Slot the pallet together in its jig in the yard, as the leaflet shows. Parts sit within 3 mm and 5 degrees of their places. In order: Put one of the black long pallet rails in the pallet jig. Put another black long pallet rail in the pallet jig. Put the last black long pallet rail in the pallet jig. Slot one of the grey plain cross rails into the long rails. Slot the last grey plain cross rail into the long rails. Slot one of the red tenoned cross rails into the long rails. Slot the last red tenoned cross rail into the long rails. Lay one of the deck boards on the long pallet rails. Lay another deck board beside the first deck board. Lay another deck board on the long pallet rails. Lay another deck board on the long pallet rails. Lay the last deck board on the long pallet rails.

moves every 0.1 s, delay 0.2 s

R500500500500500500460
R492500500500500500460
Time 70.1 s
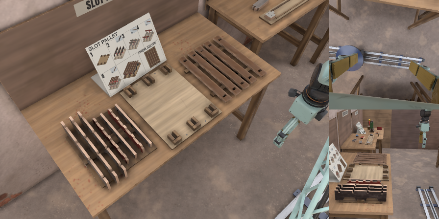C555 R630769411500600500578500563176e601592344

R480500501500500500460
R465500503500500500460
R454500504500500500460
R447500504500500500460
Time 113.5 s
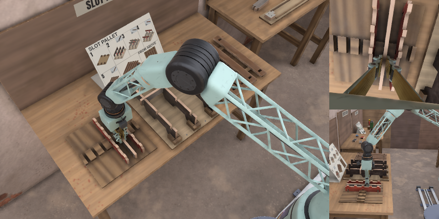C555 R447826439500600500578500562011e518656398

R500489500
R500479500
R502468502500502500500
R504462504500505500500
R509462506499511499500
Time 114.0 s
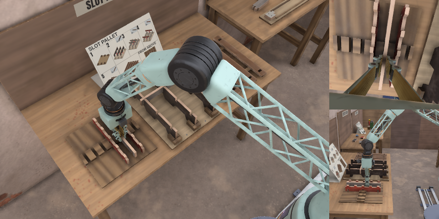C555 R448816439499600501579500561011e521650397

R513466509499517499500
R518472513499519499500
R522475516500519499500
R524480518500519500500
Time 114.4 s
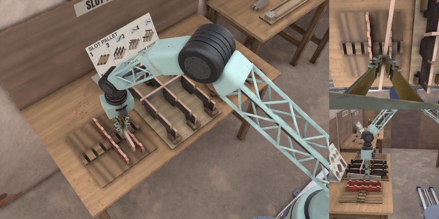C555 R453803443500600500591500542011e529639397

R527485519500519499500
R529489521500519499500
R530492521499519499500
R529495522500519499500
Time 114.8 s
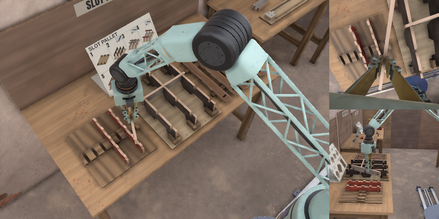C555 R467795452499600500599501511011e537631401

R530497522500519499500
R530499521500518499500
R531499521500518499500
R530499521500519499500
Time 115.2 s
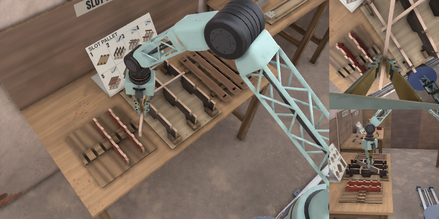C555 R478794460499600499599501485011e545628407

R530499522501519499500
R530500522501519499500
R530500521500519499500
R530501521500519499500
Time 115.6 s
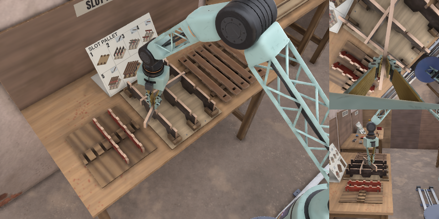C555 R493794470499600500589501454011e553625413

R530502521500519499500
R530504522501519499500
R527507520501518499500
R520512514500514499500
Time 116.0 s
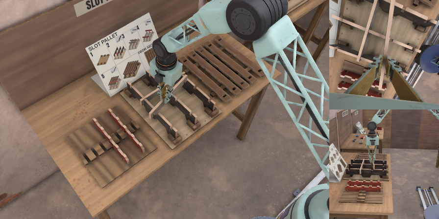C555 R505795478499600499574500433011e560624419

R512515508500510499500
R504511503501505499500
hold
hold
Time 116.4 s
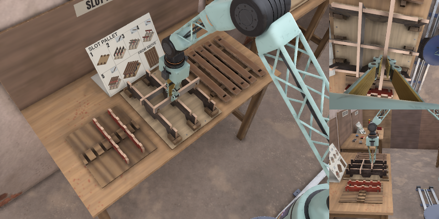C555 R511801482499600499562499422011e562627424

hold
R500507500
R500513500
R500516501
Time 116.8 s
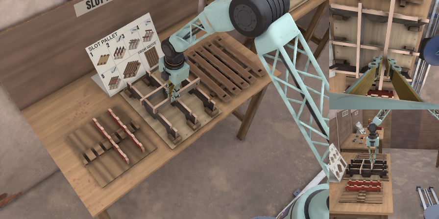C555 R511801482500600500563500422011e561628424

R500514500
R500515500
R500516500
R500514500
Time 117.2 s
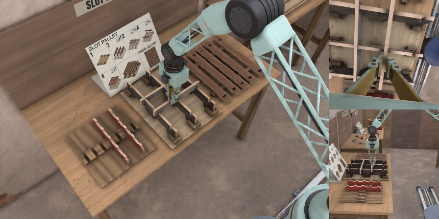C555 R511808482500600499563500422011e559632426

R500512500
R500507500
R500502500
hold
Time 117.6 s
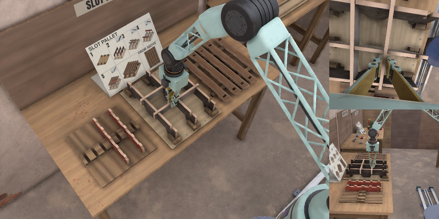C555 R511813482500600500563500422011e558635428

hold
R500500500500500500513
hold
hold
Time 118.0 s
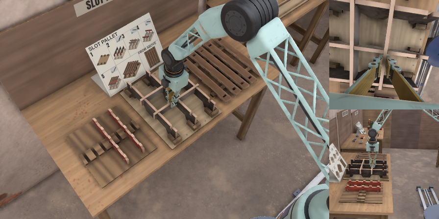C555 R511813482500600500563500422015e558635428

hold
R500498500
R500488500
R499478499500499500500
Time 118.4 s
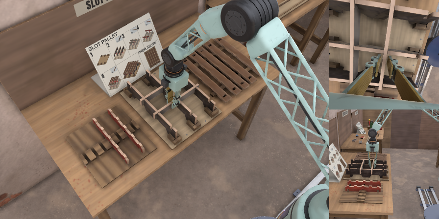C555 R511813482500600500563500422024e558635428

R495475496500493500500
R488479492500486499500
R482486488500482499500
R478492485500482500500
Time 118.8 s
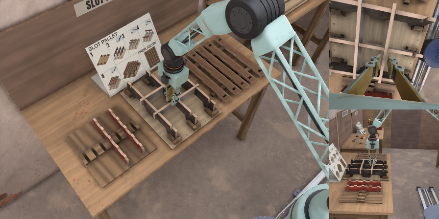C555 R507803480500600500573500432024e559629424

R477496484500482500500
R476498483500482500500
R476499483500482500500
R476500484499482500500
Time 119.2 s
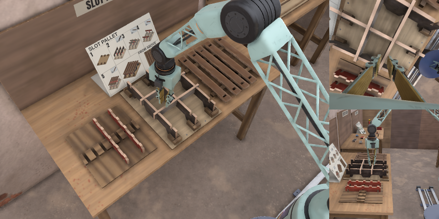C555 R498801474500600500587500451024e554628418

R477500484499482500500
R477502484500483501500
R476502483500483501500
R476501483500482501500
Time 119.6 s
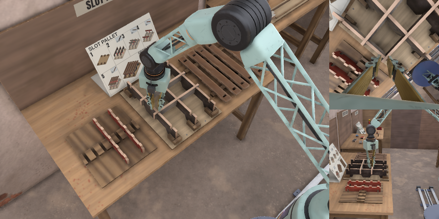C555 R487801466501600500598500480024e548630413

R477502484500482501500
R477502484499482501500
R476502484499482501500
R476504484500482500500
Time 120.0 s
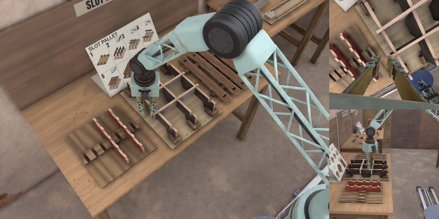C555 R476802459500600500600500508024e542633409

R477505483500483500500
R476506484500483501500
R477507484500482501500
R478508485500482501500
